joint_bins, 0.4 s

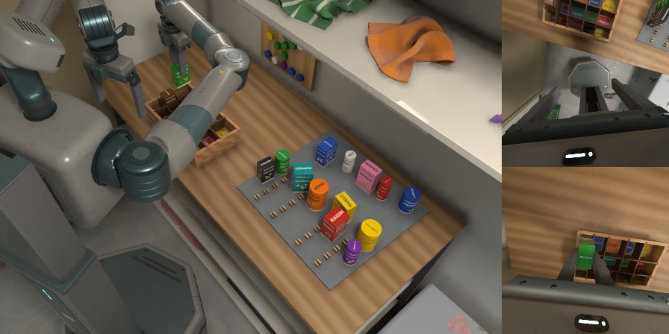R joints 85 1 -80 71 -99 98 92, 651 87 172, 0 0 -100, -39 -92 0, 34. L joints 110 11 -72 136 -60 90 -51, 284 12 339, 0 0 -100, 0 -100 0, 128. Torso joints 689. Base. Camera -333 -711 1177, 55 28 -79, 46 -89 0

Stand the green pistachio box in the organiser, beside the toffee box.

113 128 119 125 117 114 125 59 128 128 128 128 128 128 128 255 128 128 128 128
